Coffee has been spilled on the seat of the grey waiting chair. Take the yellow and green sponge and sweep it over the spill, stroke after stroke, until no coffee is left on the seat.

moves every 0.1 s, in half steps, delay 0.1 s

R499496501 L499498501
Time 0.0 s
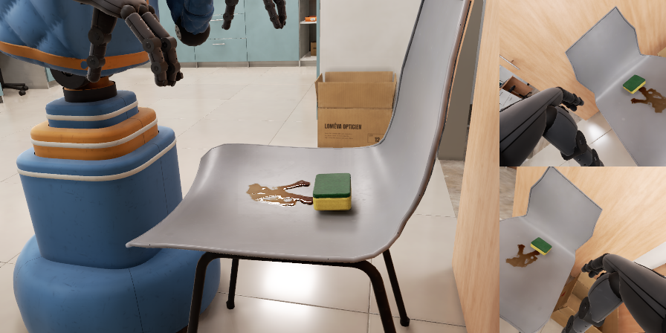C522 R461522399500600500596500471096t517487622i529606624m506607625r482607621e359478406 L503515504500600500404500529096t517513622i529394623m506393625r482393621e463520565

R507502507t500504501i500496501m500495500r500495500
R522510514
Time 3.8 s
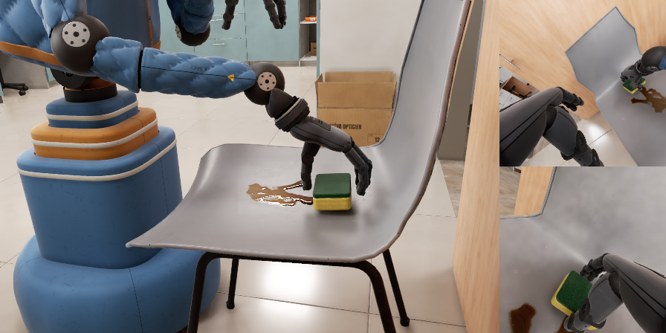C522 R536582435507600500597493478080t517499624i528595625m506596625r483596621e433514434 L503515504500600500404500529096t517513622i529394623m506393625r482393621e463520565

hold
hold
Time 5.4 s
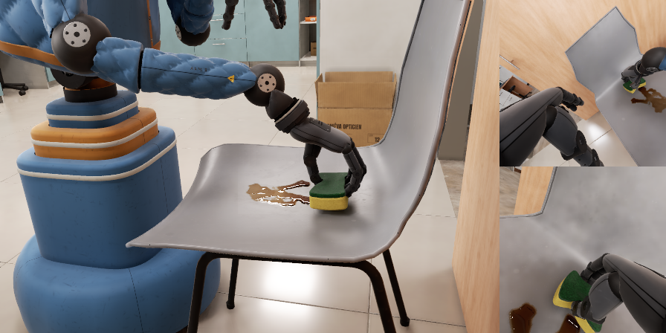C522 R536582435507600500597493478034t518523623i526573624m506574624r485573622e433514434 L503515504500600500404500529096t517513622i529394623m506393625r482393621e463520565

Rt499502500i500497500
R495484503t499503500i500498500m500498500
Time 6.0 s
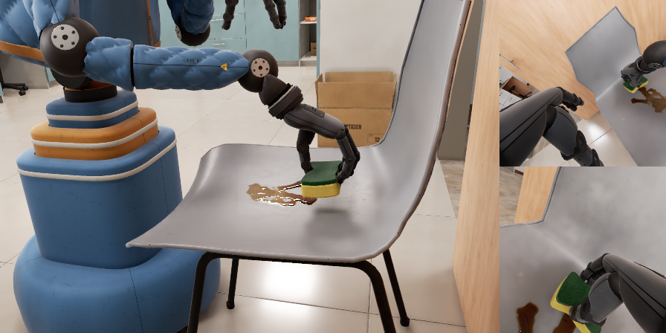C522 R532575437507600499597493478042t517515624i526573625m506573625r485570622e429515432 L503515504500600500404500529096t517513622i529394623m506393625r482393621e463520565

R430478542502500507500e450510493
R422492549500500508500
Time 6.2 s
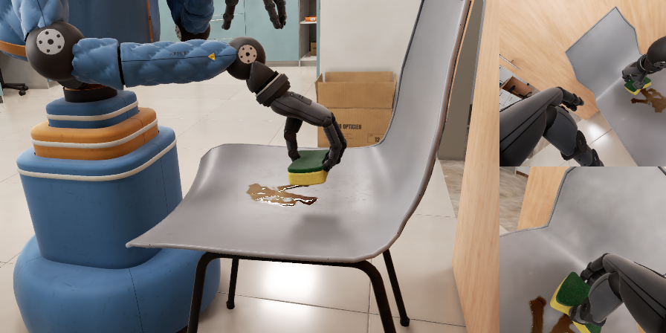C522 R526571441506600500597494478043t517515624i526574625m506573625r485569622e424516432 L503515504500600500404500529096t517513622i529394623m506393625r482393621e463520565

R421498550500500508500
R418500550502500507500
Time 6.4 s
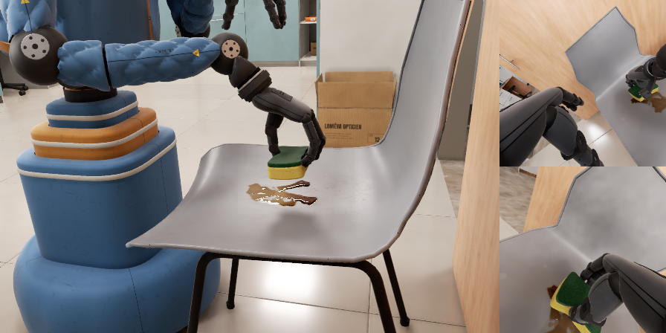C522 R517571446503600500598497478043t517515624i526574625m506573625r485569622e417517431 L503515504500600500404500529096t517513622i529394623m506393625r482393621e463520565

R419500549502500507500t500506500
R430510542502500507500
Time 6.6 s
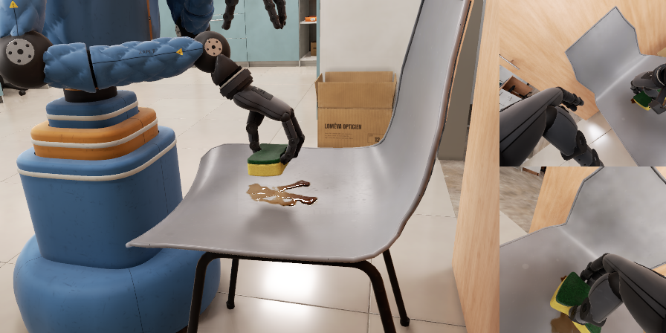C522 R508571452500600501598500478043t517515624i526574625m506573625r485569622e410519433 L503515504500600500404500529096t517513622i529394623m506393625r482393621e463520565

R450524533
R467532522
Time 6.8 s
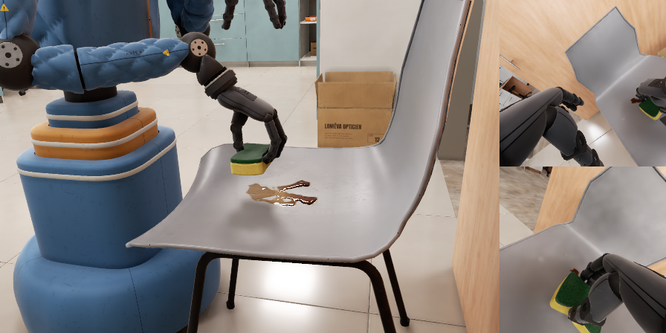C522 R501573456498600501597502478044t517514624i526574625m506573625r485569622e404520434 L503515504500600500404500529096t517513622i529394623m506393625r482393621e463520565

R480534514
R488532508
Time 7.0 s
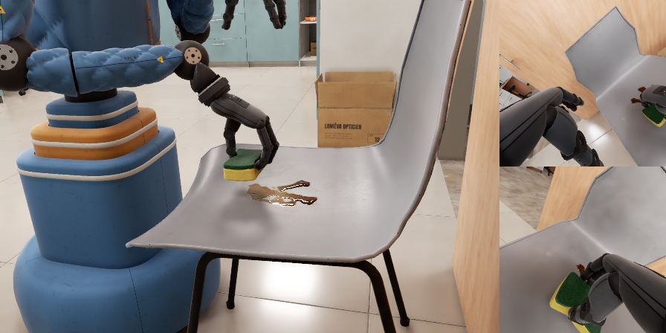C522 R498577458498600501597502478044t517513624i526574625m506573625r485569622e401520436 L503515504500600500404500529096t517513622i529394623m506393625r482393621e463520565

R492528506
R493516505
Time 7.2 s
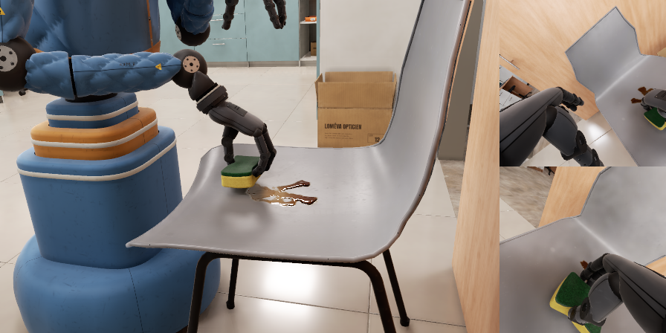C522 R497580458498600501597502478044t517513624i526574625m506573625r485569622e400520437 L503515504500600500404500529096t517513622i529394623m506393625r482393621e463520565

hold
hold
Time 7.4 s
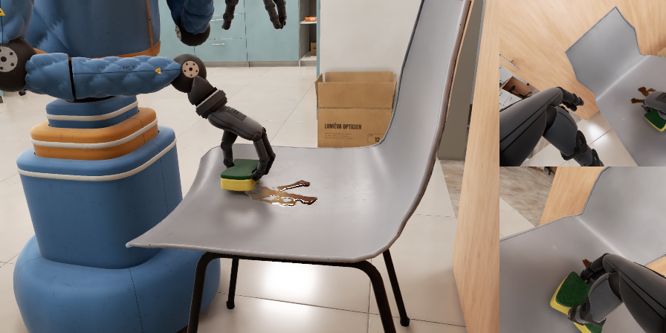C522 R496582459498600501597502478044t517513624i526574625m506573625r485569622e400521438 L503515504500600500404500529096t517513622i529394623m506393625r482393621e463520565

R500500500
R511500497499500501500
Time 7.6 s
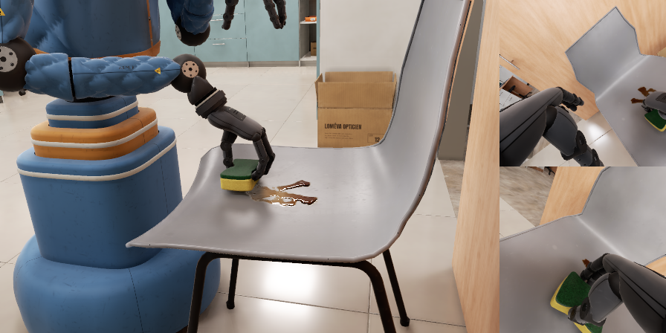C522 R496582459498600501597502478044t517513624i526574625m506573625r485569622e400521438 L503515504500600500404500529096t517513622i529394623m506393625r482393621e463520565

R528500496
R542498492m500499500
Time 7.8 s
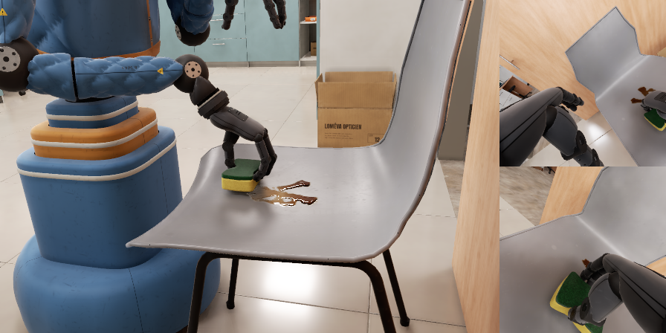C522 R498582458497600501597503478044t517513624i526574625m506573625r485569622e401521438 L503515504500600500404500529096t517513622i529394623m506393625r482393621e463520565

R546500490
R548500489
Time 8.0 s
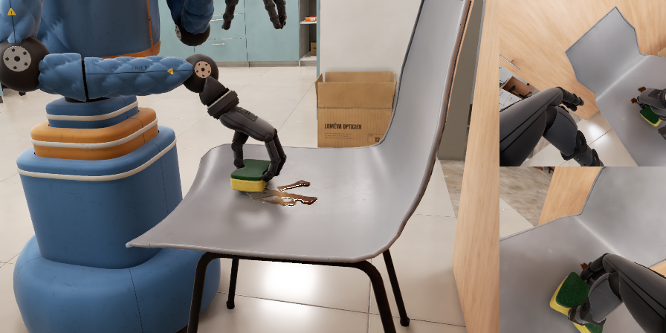C522 R503582457497600501597503478044t517513624i526574625m506573625r485569622e405521438 L503515504500600500404500529096t517513622i529394623m506393625r482393621e463520565

R548498492
R549500490
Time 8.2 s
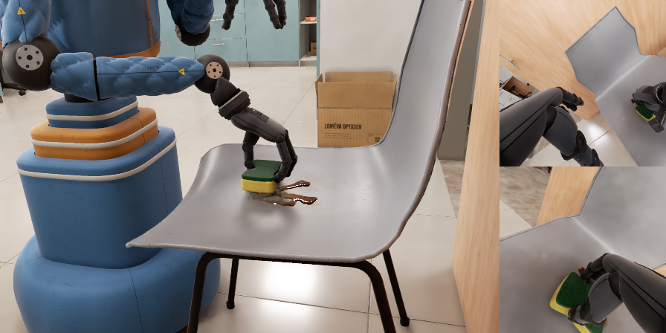C522 R508583456497600501597503478044t517513624i526574625m506574625r485569622e410521439 L503515504500600500404500529096t517513622i529394623m506393625r482393621e463520565

R549500490
R548500489
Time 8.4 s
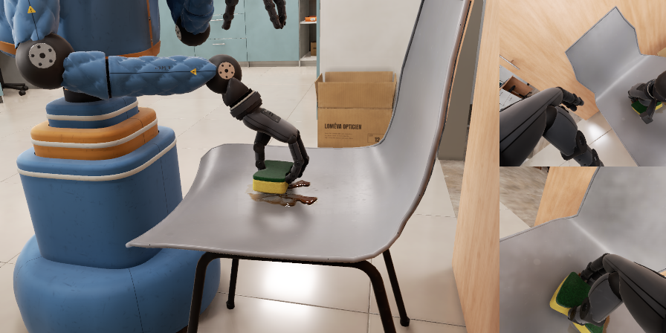C522 R514583455497600501597503478044t517513624i526574625m506574625r485569622e415521439 L503515504500600500404500529096t517513622i529394623m506393625r482393621e463520565

R546500490
R546500490
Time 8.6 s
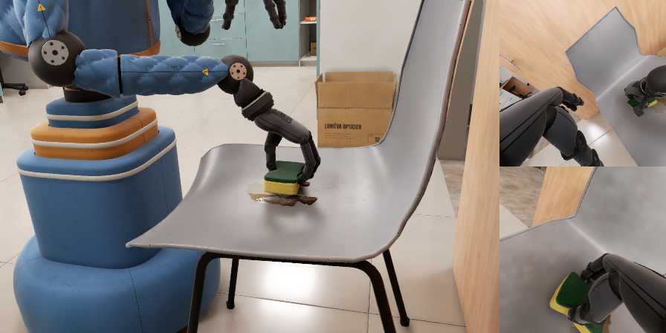C522 R519583454497600501597503478044t517513624i526574625m506574625r485569622e421520440 L503515504500600500404500529096t517513622i529394623m506393625r482393621e463520565

R548500489500498500500
R546500485
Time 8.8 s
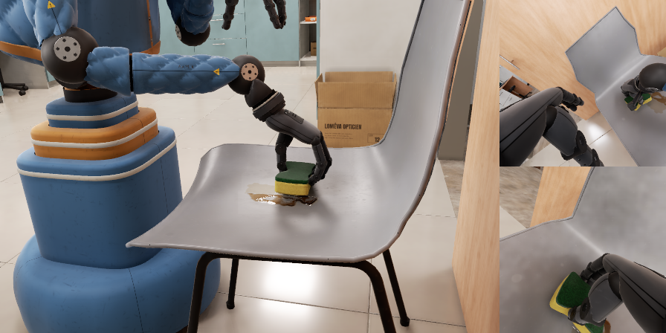C522 R524583452497600501598503478044t517513624i526574625m506574625r485569622e426519440 L503515504500600500404500529096t517513622i529394623m506393625r482393621e463520565

R541498478
R525500469
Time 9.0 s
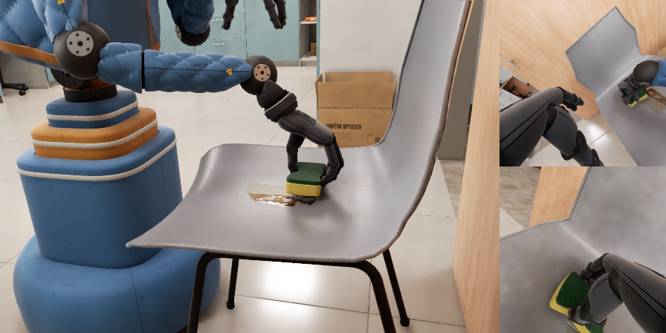C522 R530584450496600501598504479044t517513624i526574625m506573625r485569622e431517441 L503515504500600500404500529096t517513622i529394623m506393625r482393621e463520565

R509500460
R485500465
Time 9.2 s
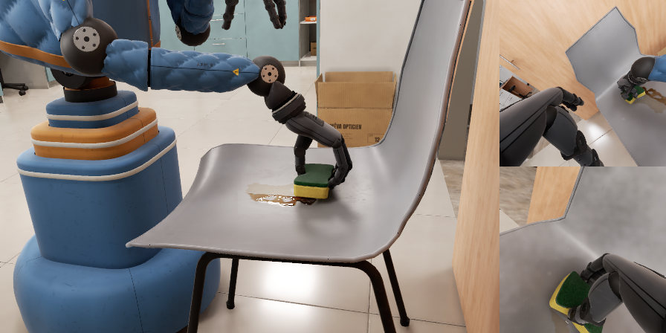C522 R532584447497600501598504479044t518513624i526574625m506573625r485569622e434516440 L503515504500600500404500529096t517513622i529394623m506393625r482393621e463520565

R461500484
R448500502
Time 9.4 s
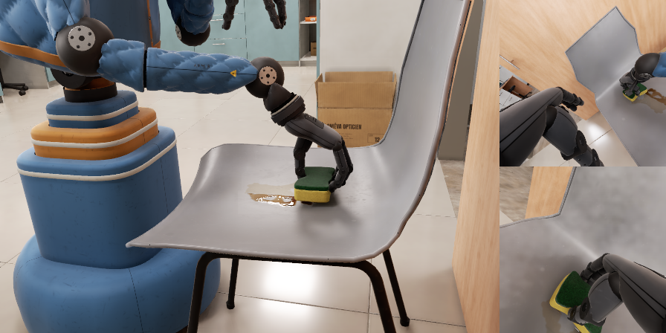C522 R530583444497600501598503479044t518513624i526574625m506573625r485569622e433516438 L503515504500600500404500529096t517513622i529394623m506393625r482393621e463520565

R447500509
R447500512
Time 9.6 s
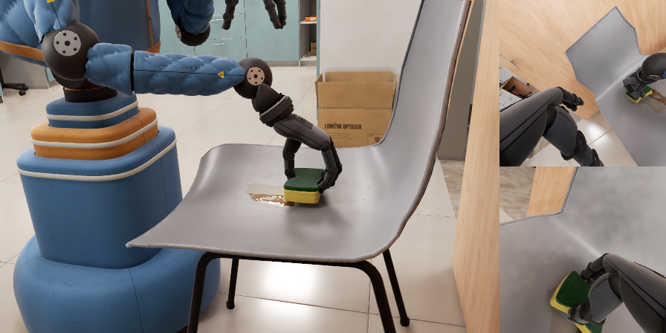C522 R525583444497600501598503479044t518513624i526574625m506574625r485569622e428517436 L503515504500600500404500529096t517513622i529394623m506393625r482393621e463520565

R446500513
R446500513
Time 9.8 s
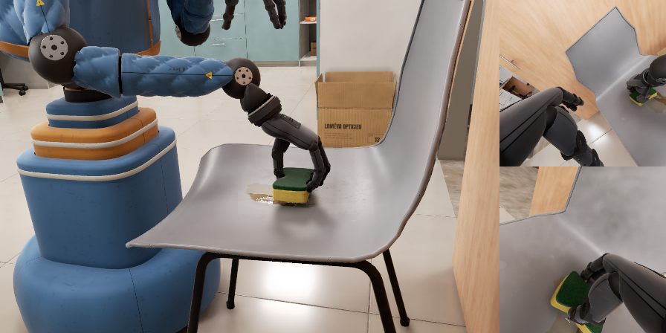C522 R520583445497600501598503479044t518514624i526574625m506574625r485569622e423518436 L503515504500600500404500529096t517513622i529394623m506393625r482393621e463520565

R444500512t499507499
R444500512
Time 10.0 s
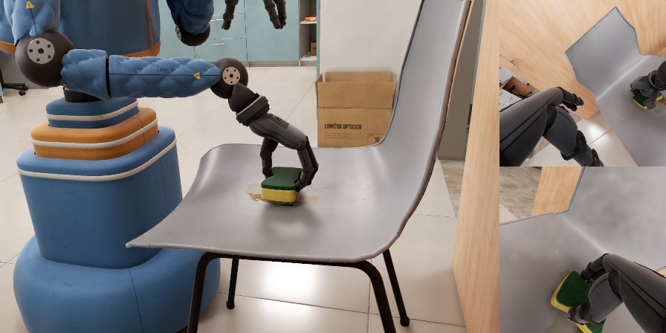C522 R514583446497600501598503479044t518514624i526574625m506574625r485569622e417519435 L503515504500600500404500529096t517513622i529394623m506393625r482393621e463520565

R446500513
R446500513
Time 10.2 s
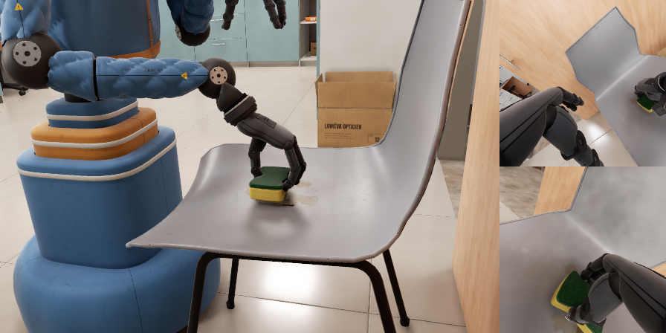C522 R509583448497600501598503479043t517514624i526574625m506574625r485569622e412520435 L503515504500600500404500529096t517513622i529394623m506393625r482393621e463520565

R446500513
R445500507
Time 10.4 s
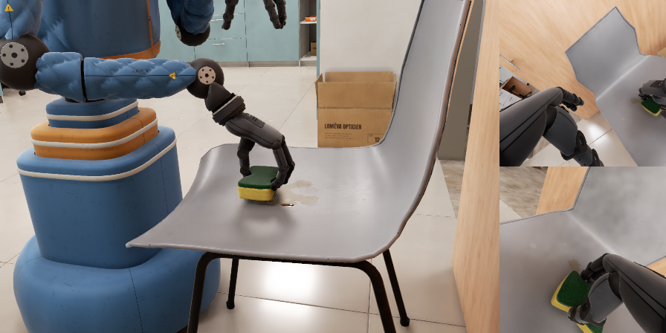C522 R503583449497600501598503479043t517514624i526574625m506574625r485569622e407520435 L503515504500600500404500529096t517513622i529394623m506393625r482393621e463520565

R448500499
R462500482
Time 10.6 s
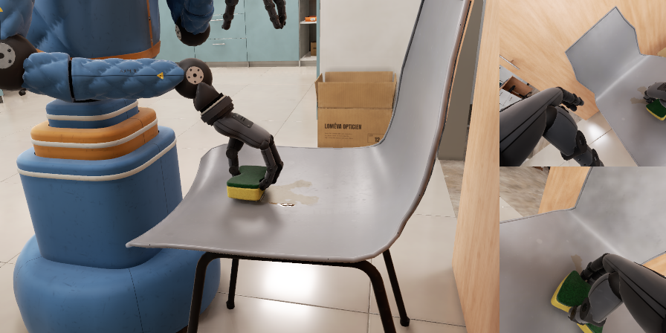C522 R498583449497600501598503479043t517514624i526574625m506574625r485569622e402520435 L503515504500600500404500529096t517513622i529394623m506393625r482393621e463520565

R482500466
R506502463
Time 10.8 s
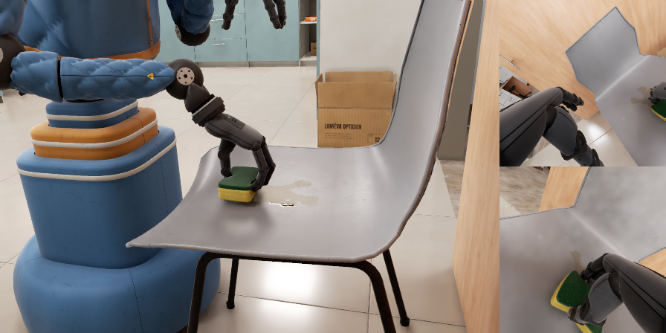C522 R495583446497600501598503479044t518514624i526574625m506574625r485569622e398519433 L503515504500600500404500529096t517513622i529394623m506393625r482393621e463520565

R528502471
R541502481
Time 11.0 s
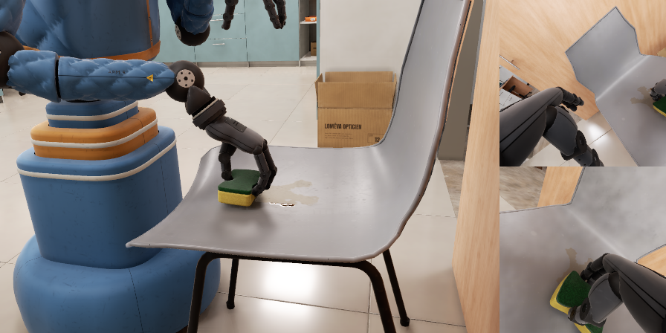C522 R497583443497600501598503479044t518513624i526574625m506574625r485569622e399518431 L503515504500600500404500529096t517513622i529394623m506393625r482393621e463520565

R546500487
R548500492r500498499
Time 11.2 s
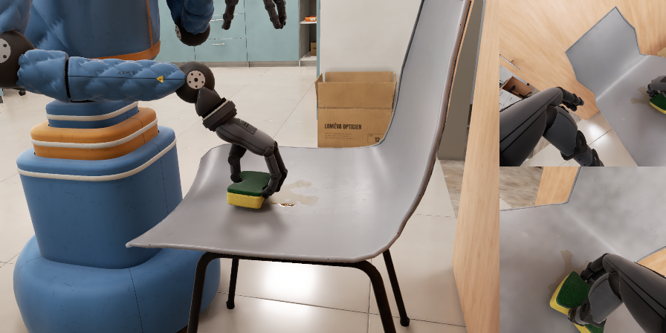C522 R502583441497600501598504479044t517513624i526574625m506573625r485569622e403518430 L503515504500600500404500529096t517513622i529394623m506393625r482393621e463520565

R548500492
R548500492
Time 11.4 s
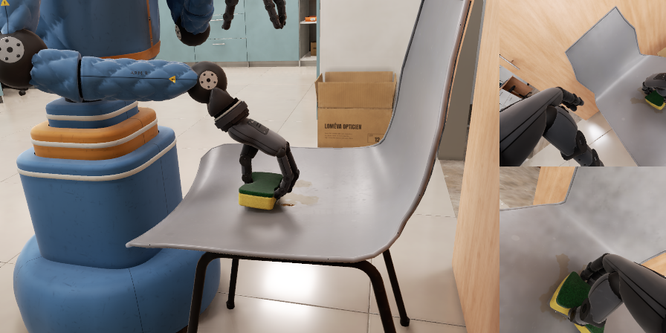C522 R507583440496600501598504479044t517513624i526574625m506573625r485569621e408518430 L503515504500600500404500529096t517513622i529394623m506393625r482393621e463520565

R548500492r500499500
R548500492
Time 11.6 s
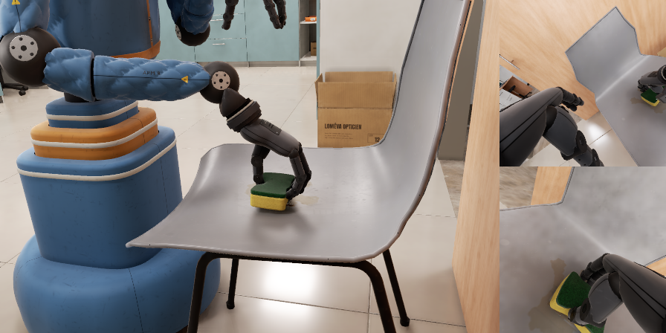C522 R513584438496600501598504479044t517513624i526574625m506573625r485569621e414518431 L503515504500600500404500529096t517513622i529394623m506393625r482393621e463520565

R548500492
R549500490
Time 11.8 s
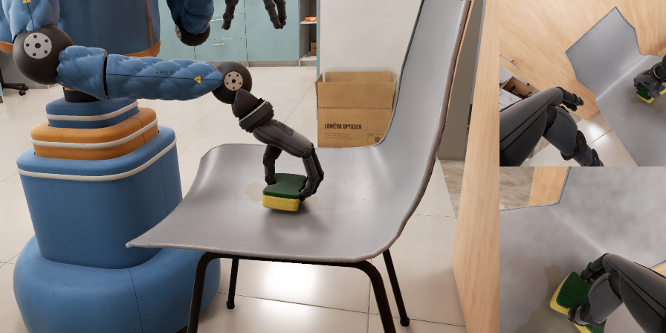C522 R518584437496600501598504479044t517513624i526574625m506573625r485569622e419517431 L503515504500600500404500529096t517513622i529394623m506393625r482393621e463520565

R549500490
R548500492498500496500
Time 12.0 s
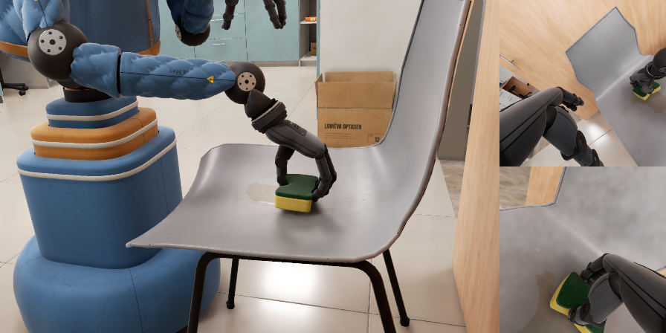C522 R524584436496600501598504479044t517513624i526573625m506573625r485569622e424516432 L503515504500600500404500529096t517513622i529394623m506393625r482393621e463520565

R545498495498500493500
R542496498498500490500
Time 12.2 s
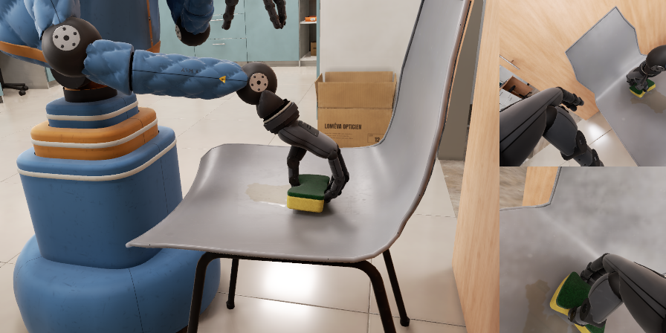C522 R529584435498600501598502479044t517513624i526573625m506573625r485569622e430515433 L503515504500600500404500529096t517513622i529394623m506393625r482393621e463520565

R538496502498500485500
R524496503498500487500
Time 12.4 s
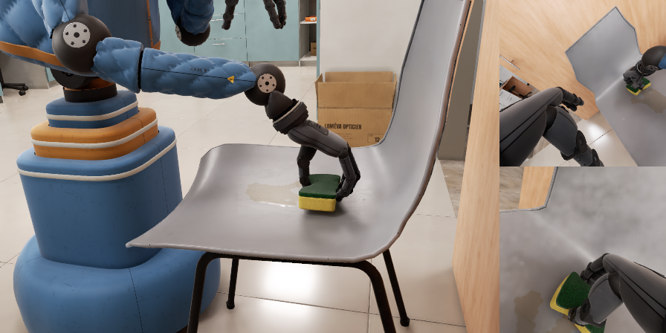C522 R534584435502600500598498479044t517513624i526573625m506573625r485569622e433514434 L503515504500600500404500529096t517513622i529394623m506393625r482393621e463520565

R509498502498500493500
R501498501
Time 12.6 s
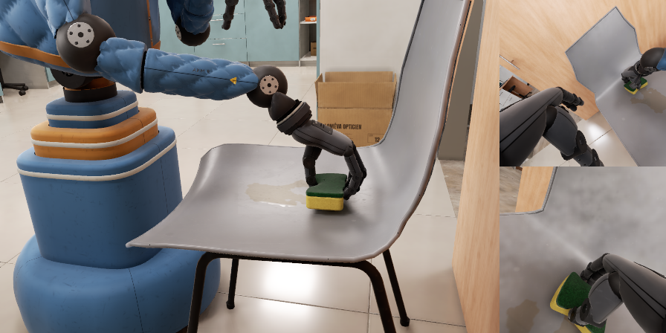C522 R536583435505600499598495479044t517513624i526573625m506573625r485569622e435514436 L503515504500600500404500529096t517513622i529394623m506393625r482393621e463520565

hold
hold
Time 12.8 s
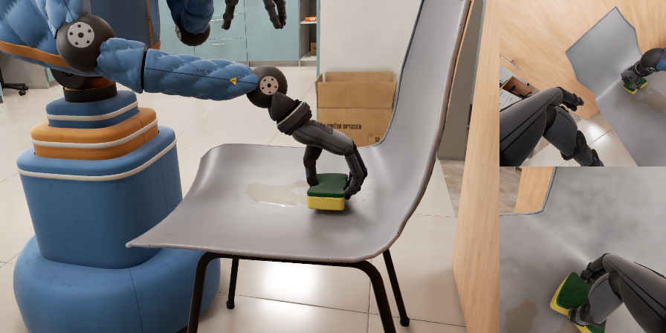C522 R536583435506600499598494479044t517513624i526573625m506573625r485569622e435515436 L503515504500600500404500529096t517513622i529394623m506393625r482393621e463520565

R499496501
Rt500504500i500503500m500503500r500503500
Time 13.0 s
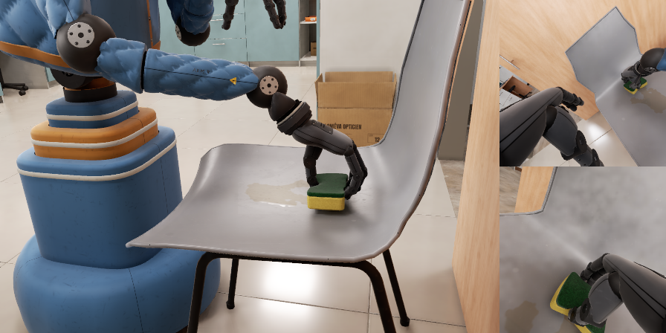C522 R536583435506600499598494479044t517513624i526573625m506573625r485569622e435515436 L503515504500600500404500529096t517513622i529394623m506393625r482393621e463520565

Rt500494501i501514501m500514501r499514501
R499496501t500484500i502523500m500522500r498521501
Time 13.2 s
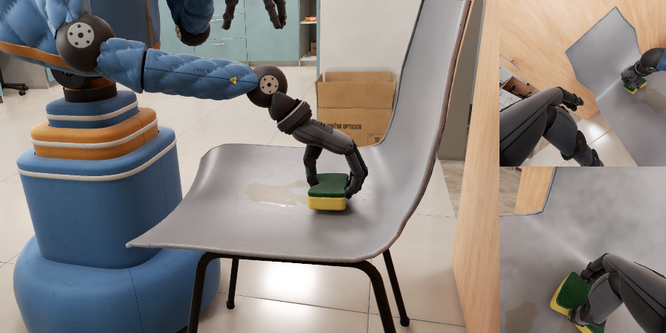C522 R536583435506600499597494479048t517511624i526576625m506576625r485572622e435515436 L503515504500600500404500529096t517513622i529394623m506393625r482393621e463520565

R497494500t500484499i502521499m500521499r498524499
R497492500t500487499m500513499r498517498
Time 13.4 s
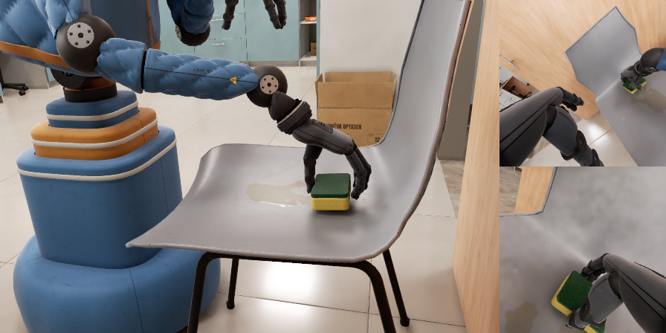C522 R536583435506600499597494479073t517502624i528592626m506591626r484587623e435515436 L503515504500600500404500529096t517513622i529394623m506393625r482393621e463520565

Rt500495499
R499490501t500499500i500501500
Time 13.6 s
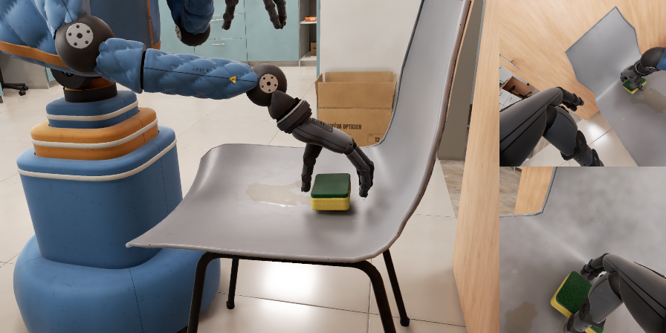C522 R536582435506600499597493479089t517493624i528599625m506599625r483598621e434515436 L503515504500600500404500529096t517513622i529394623m506393625r482393621e463520565

R497474500
R494454500
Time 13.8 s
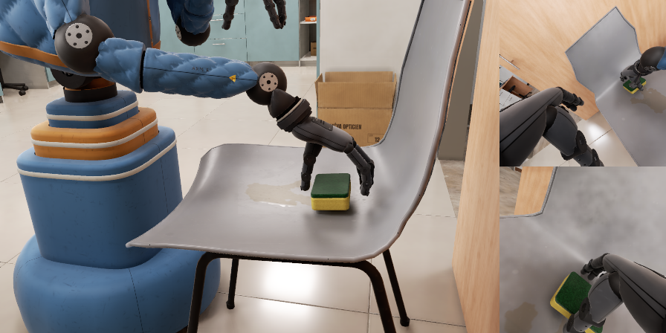C522 R536581435506600499597494479090t517493624i528600625m506599625r483600621e434515435 L503515504500600500404500529096t517513622i529394623m506393625r482393621e463520565

R489434503
R481420507
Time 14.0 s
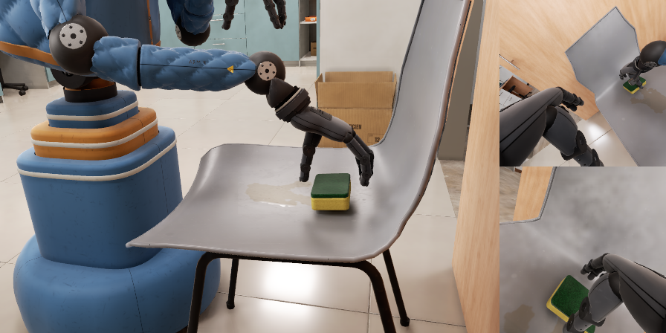C522 R535576435506600499597493479090t517493624i528600625m506599625r483600621e432515434 L503515504500600500404500529096t517513622i529394623m506393625r482393621e463520565

R459416509
R440420513
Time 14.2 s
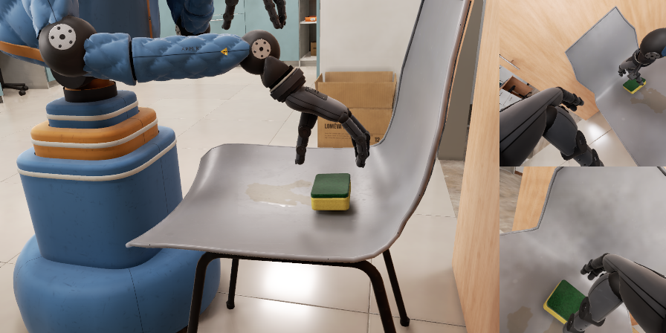C522 R533566436507600499597493479090t517494624i528599625m506599625r483600621e429515432 L503515504500600500404500529096t517513622i529394623m506393625r482393621e463520565

R429426514
R427436516
